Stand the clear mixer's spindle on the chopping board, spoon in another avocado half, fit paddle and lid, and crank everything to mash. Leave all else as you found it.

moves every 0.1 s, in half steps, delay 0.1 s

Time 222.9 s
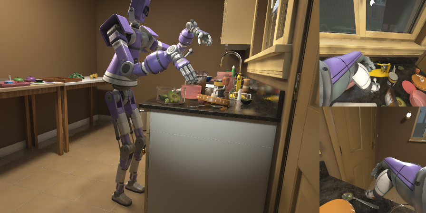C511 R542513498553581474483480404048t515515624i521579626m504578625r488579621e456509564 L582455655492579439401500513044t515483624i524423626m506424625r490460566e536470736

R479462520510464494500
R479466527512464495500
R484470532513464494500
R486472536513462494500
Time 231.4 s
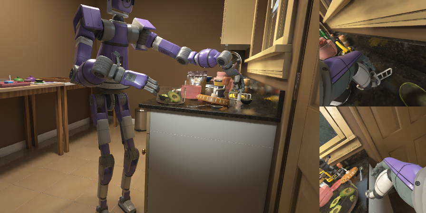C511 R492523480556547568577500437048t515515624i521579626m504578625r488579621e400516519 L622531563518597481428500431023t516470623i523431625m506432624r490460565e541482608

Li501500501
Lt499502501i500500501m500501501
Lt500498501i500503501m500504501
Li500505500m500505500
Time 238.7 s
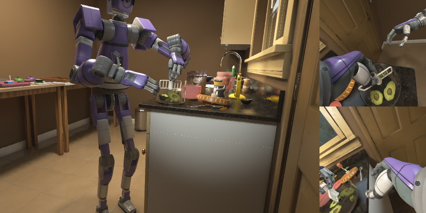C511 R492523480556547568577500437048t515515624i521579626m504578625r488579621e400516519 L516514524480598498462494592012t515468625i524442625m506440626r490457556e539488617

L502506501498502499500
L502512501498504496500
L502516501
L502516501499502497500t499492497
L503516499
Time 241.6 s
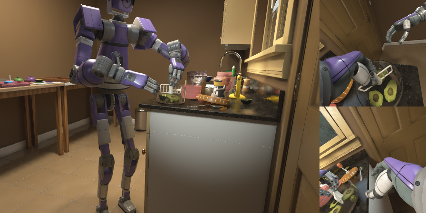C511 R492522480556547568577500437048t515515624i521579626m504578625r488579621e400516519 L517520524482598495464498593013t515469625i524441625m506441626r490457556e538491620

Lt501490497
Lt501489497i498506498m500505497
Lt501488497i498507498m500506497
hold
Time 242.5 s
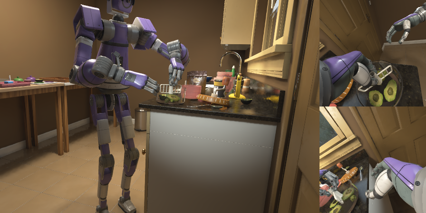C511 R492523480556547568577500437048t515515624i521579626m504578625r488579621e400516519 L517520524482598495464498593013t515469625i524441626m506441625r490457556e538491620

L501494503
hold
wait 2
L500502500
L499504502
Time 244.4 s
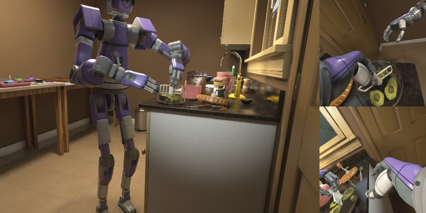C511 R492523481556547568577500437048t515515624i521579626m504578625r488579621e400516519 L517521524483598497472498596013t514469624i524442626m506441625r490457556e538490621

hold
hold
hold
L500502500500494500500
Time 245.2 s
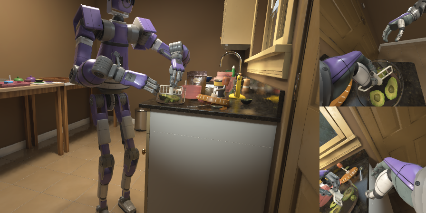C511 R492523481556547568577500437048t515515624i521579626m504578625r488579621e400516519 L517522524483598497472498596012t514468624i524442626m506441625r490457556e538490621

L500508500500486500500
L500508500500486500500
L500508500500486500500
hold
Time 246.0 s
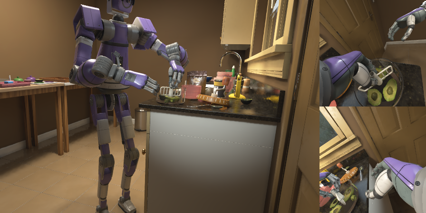C511 R492523481556547568577500437048t515515624i521579626m504578625r488579621e400516519 L517524524483598494459498591012t514468624i524442626m506441625r490457556e536493621

L500508500
L500508500500504500500
L500508500500506500500
L502508501500506500500
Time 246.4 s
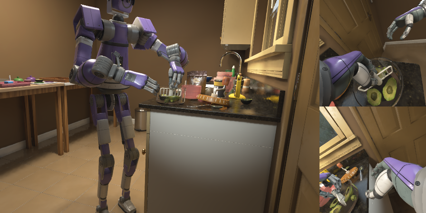C511 R492523481556547568577500437048t515515624i521579626m504578625r488579621e400516519 L517525524483598495461498592012t514468624i524442626m506441625r490457556e536493621

L502508501502504501500t502489497i499508497
L500508500502504501500
L500508500500506500500
L500508500
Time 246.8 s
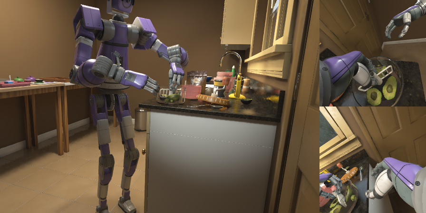C511 R492523481556547568577500437048t515515624i521579626m504578625r488579621e400516519 L517527524482598496465498594012t514469624i524442625m506441625r490457556e536493621

L500504500500502500500
hold
hold
L500504500500498500500
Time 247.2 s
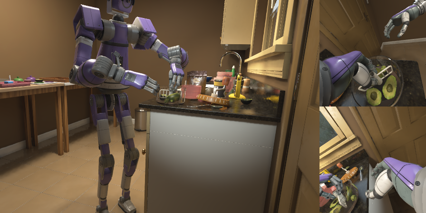C511 R492523481556547568577500437048t515515624i521579626m504578625r488579621e400516519 L517528524482598496466498594012t515469624i524442625m506441625r490457556e536493622

L500506500500496500500e502498501
L500508500500496500500
L500508500500496500500
L500510500500496500500
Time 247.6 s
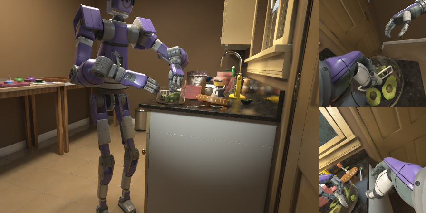C511 R492523481556547568577500437048t515515624i521579626m504578625r488579621e400516519 L517529524483598495464498593012t515469624i524442625m506441625r490457556e536493622

L500510500500494500500
L500508500t501487497i498505498
L502508501
L502508501
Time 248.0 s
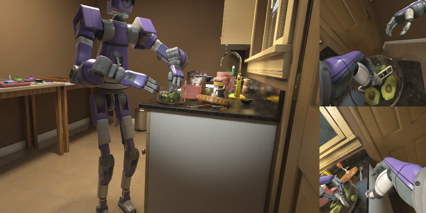C511 R492523481556547568577500437048t515515624i521579626m504578625r488579621e400516519 L517530524483598495461498592012t515469624i524442625m506441625r490457556e536494622

L502508501
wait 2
L500504500t501489497i499505499m500504499r500500501
L500502500t501497499i500498500m500498500r500502504
Lt500505500i500491500m500491500r500502508
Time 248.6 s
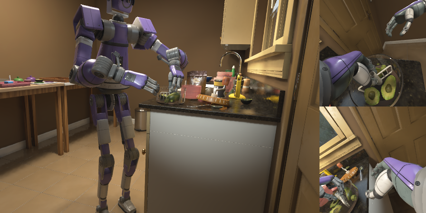C511 R492523481556547568577500437048t515515624i521579626m504578625r488579621e400516519 L517530524483598495461498592013t515468625i524441626m506441625r490457556e536494622

L500502500t500508500i500489500m500489500r500500507
Lt500509500i500490500m500490500r500501506
L500500500t500505500i500495500m500494500
Li500499500
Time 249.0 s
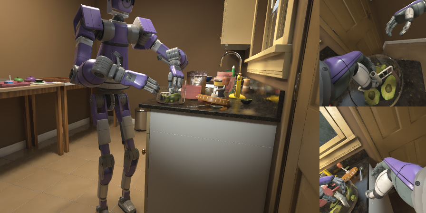C511 R492523481556547568577500437048t515515624i521579626m504578625r488579621e400516519 L517530524483598495461498592030t515475624i524431626m506430625r490458564e536494622

Lm500501500
hold
hold
R496496486499504502500 L500484500
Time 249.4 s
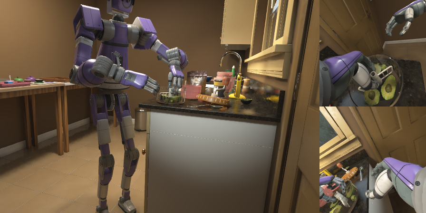C511 R492523481556547568577500437048t515515624i521579626m504578625r488579621e400516519 L517530524483598495461498592033t515477624i524429626m506429625r490460566e536494622

R492490470497512505500 L500464500
R486482445494520510500 L500446500
R482476432492524514500 L497438498
R480472423490528517500 L485438489496498507500
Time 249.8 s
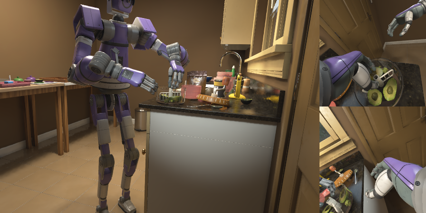C511 R490520472560552561571502429048t515515624i521579626m504578625r488579621e399515517 L517522524483598495461498592033t515477624i524430626m506429625r490460566e537492621

R479472421490530517500 L473444479490494513500t500502500i500497500m500497500
R480474419490532517500e502476473 L455466469486488520500t500508500i500492500m500492500
R480474419490532517500e506476474 L442484461484486523500t500513500i500487500m500487500
R479472421490530517500 L437496457482484527500t500517500i500484500m500484500
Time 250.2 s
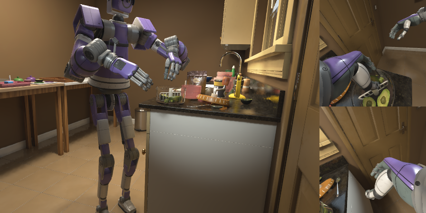C511 R486515455564563544553505416048t515515624i521579626m504578625r488579621e398510511 L510513519473595486456501590042t515481625i524424626m506424625r490460566e537491616

R480472419490530517500 L437498457479484527500t500518500i500482500m500482500
R482472420489530519500 L437498457479484527500t500519500i500482500m500482500
R482472420489532519500 L436500458479484527500t500518498i500483498m500482500e459544479
R483474423490530517500 L435500457479484527500t500511498e454544480
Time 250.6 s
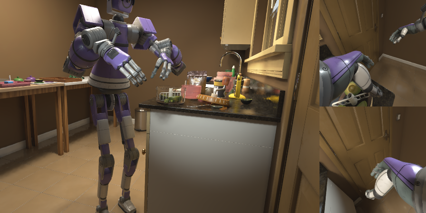C511 R482510438562574525534504406048t515515624i521579626m504578625r488579621e400503504 L496512510458586470446503584088t515504625i524401626m506402625r490460566e530500611

R483476430489526515500 L436500458479484527500m500494500e447548480
R486482445491520511500 L436500458479484527500e438550480
R491492464495514509500 L436502458479484527500e433550480
R496492479 L433500456479484527500e426548480
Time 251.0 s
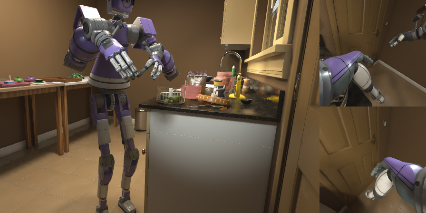C511 R478506424558581510517501401048t515515624i521579626m504578625r488579621e403496499 L482511500447570453436503577096t515512623i524394624m506393625r490460566e519510606

L440502460481484524500e425542482
R500500500500502500500 L451500469486486520500
L465500480490492513500
L483500490493496508500
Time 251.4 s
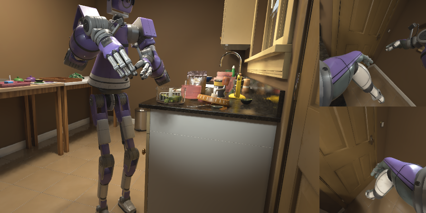C511 R478505422557582508514500401048t515515624i521579626m504578625r488579621e404495498 L471510492442555440428500569096t515512623i524394624m506393625r490460566e505518602

R502500501
hold
L500500500
hold
B499502502
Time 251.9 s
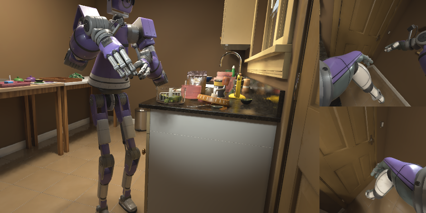C511 R478505422557582508514500401048t515515624i521579626m504578625r488579621e404495498 L469510491442553438427500569096t515512623i524394624m506393625r490460566e501520602

B497506506
L502500501 B494512513
B491518521
L502498504500500500500 B488523528
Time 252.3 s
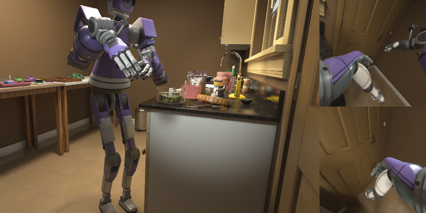C511 R483505426557581510517500401048t515515624i521579626m504578625r488579621e407495500 L473511495443553437426500567096t515512623i524394624m506393625r490460566e502520605

B485528533
B483532537
B482534539
B481535542
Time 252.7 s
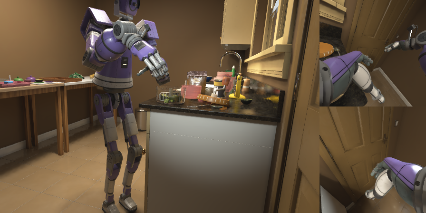C511 R505505445556582516526500404048t515515624i521579626m504578625r488579621e421495510 L488510513450553432419500559096t515512623i524394624m506393625r490460566e506520624

B480535542
B480536542
B481534540
B483531537
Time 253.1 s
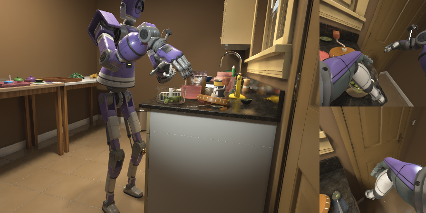C511 R529505471553582522538500407048t515515624i521579626m504578625r488579621e437495525 L504510536458553426413500549096t515512623i524394624m506393625r490460566e508520648

B486527532
B488523527
L499502497 B491517520
B494511513
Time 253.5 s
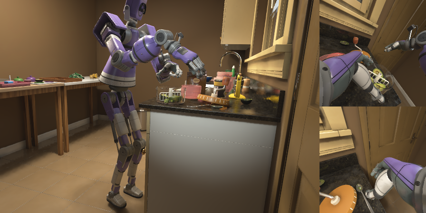C511 R545505493551582527546500411048t515515624i521579626m504578625r488579621e449495539 L514510555465553423409500541096t515512623i524394624m506393625r490460566e508520668

hold
hold
hold
hold
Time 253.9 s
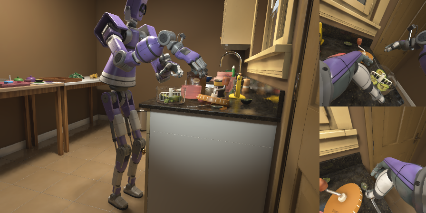C511 R547505496551582527547500412048t515515624i521579626m504578625r488579621e452495542 L515510558466553422408500540096t515512623i524394624m506393625r490460566e507520673

hold
hold
hold
hold
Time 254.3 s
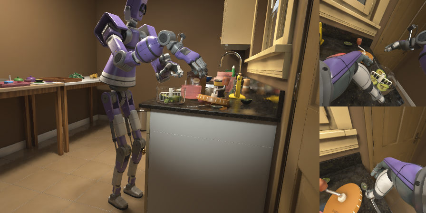C511 R547505496551582528547500412048t515515624i521579626m504578625r488579621e452495542 L515510558466553422408500540096t515512623i524394624m506393625r490460566e507520673

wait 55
Rt500495501i500506501m500503501r500496499
Rt500486501i501513501m501512501r500482491
Rt500478500i502522500m502521501r502463470
Rt500478498i502521498m502523499r502466452
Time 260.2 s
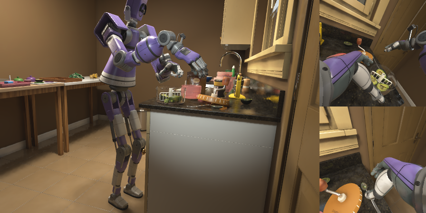C511 R547505496551582528547500412058t515510625i521585627m504582626r488573619e452495542 L515510558466553422408500540096t515512623i524394624m506393625r490460566e508520673

Rm501517499r502481460
Rr501497475
hold
Rr500500495
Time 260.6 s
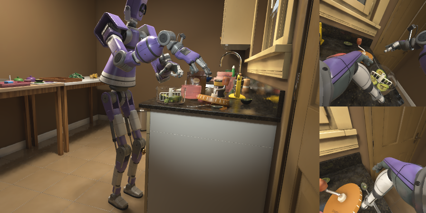C511 R547505496551582528547500412096t515489623i523605625m506606625r490540571e452495542 L515510558466553422408500540096t515512623i524394624m506393625r490460566e508520673

Rt500506502i500498501m500498500r500500498
R508506510497498505500t500511501i500493501m500493500
R518512520495498513500t500515501i500488501m500488500
R528520531490496522500t500511500i500488500m500488500
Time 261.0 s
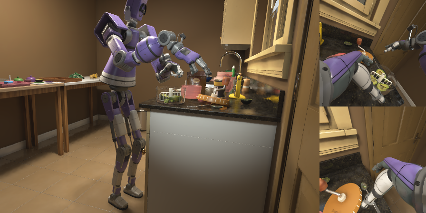C511 R547505497550582527548500412095t515493625i523602625m506604625r490540566e452495542 L515510558466553422408500540096t515512623i524394624m506393625r490460566e508520673

R535524539487496527500t500510500i500490500m500488500
R538526543486496529500t500511500i500490500m500488500
R539526544487494527500t500506500i500489500m500488500
R539526544487494527500t500504500i500491500m500494500
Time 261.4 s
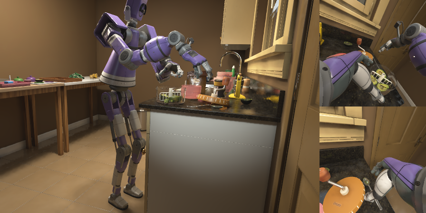C511 R553511504534592521550502413065t515508625i523588626m506588625r490540566e460492545 L515510558466553422408500540096t515512623i524394624m506393625r490460566e508520673

R538528543486496529500t500503500i500496500m500495500
R537530540488496525500i500498500m500497500
R535530535490496522500t500503500
R531528527491496516500t500504499i500496499m500497499
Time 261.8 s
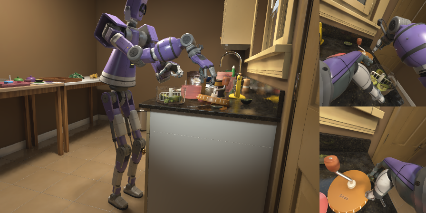C511 R560517512515598513553503415052t515513625i523579626m506580625r490540566e471487550 L515510558466553422408500540096t515512623i524394624m506393625r490460566e507520673

R525524521495498509500t500500499i500499500m500499500
R520524517498500503500t500501500
R520524514499500502500t500499500
R521526512499500502500
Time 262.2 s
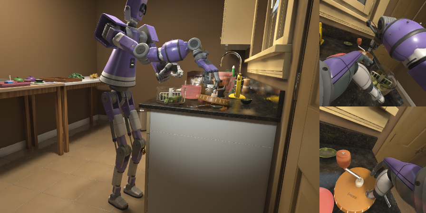C511 R566522517507599509554504416048t515515624i523578626m506578625r490540566e477484555 L515510558466553422408500540096t515512623i524394624m506393625r490460566e507520673

R521526512
R519524511
R517520507
R510514506
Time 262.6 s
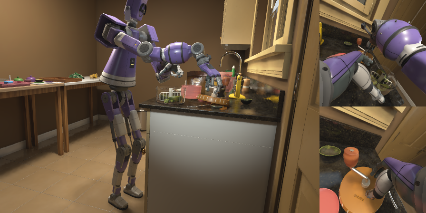C511 R570528519505599509553505416048t515515624i523578626m506578625r490540566e482481559 L515510558466553422408500540096t515512623i524394624m506393625r490460566e508520673

hold
hold
hold
hold
hold
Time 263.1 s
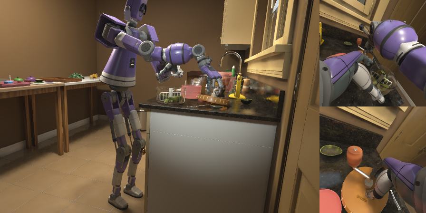C511 R571529520506599509553505416048t515515624i523578626m506578625r490540566e483480560 L515510558466553422408500540096t515512623i524394624m506393625r490460566e508520673

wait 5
R506506501t500501501i500499500
R508510502t500508499i500496499m500496499r500500499
R507510504t500502500i500497500m500498500r500499500
R502506501t500506499i500497499m500497499r500500499
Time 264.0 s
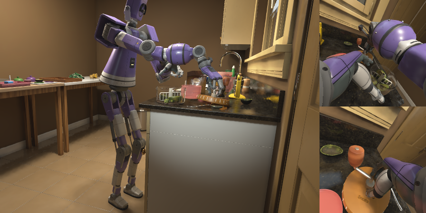C511 R572531520506599509554505416042t515519624i523576625m506577625r490540566e484478561 L515510558466553422408500540096t515512623i524394624m506393625r490460566e508520673

R500504500t501518497i500491499m500491498r500500498
Rt500501500i500499500m500499500r500501500
Rt501509498i500494499m500495499r500500499
Rt502516495i499490498m500491498r500501498
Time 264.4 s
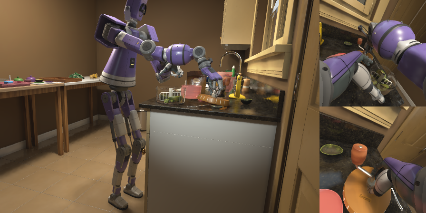C511 R572531520506599509553505416029t515527623i523571625m506572624r490540565e485478562 L515510558466553422408500540096t515512623i524394624m506393625r490460566e508520673

Rt503528490i499484496m500484495r500500497
Rt503526490i498484496m500487496r500500497
Rt502524492i498484496r500500497
Rt502523492
